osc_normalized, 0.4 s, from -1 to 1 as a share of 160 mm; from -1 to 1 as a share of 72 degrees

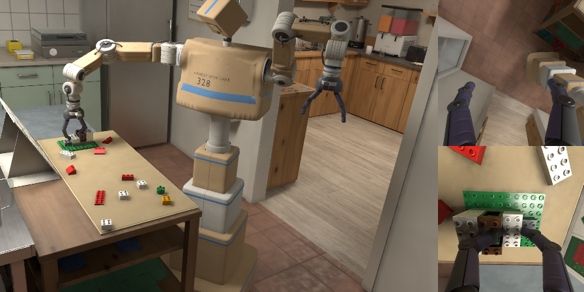R 333 -599 55, 1 -1 -100, 83 -56 1, 24, tips 0 -19 144, 0 22 145. L 299 503 381, 0 0 -100, 0 -100 0, 126, tips 0 75 146, 0 -74 147. Base. Camera 1807 643 831, -87 -31 -38, -37 93 9

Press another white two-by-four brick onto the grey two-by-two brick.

[0.009, -0.008, 0.068, -0.003, 0.007, -0.002, 0.55, 0.000, -0.158, 0.066, 0.000, 0.226, 0.108, 0.006, -0.015, 0.004, 0.002, 0.001, 0.000, -1.00, 0.000, 0.000, 0.000, 0.000, 0.000, 0.000, 0.000, 0.000, 0.000]
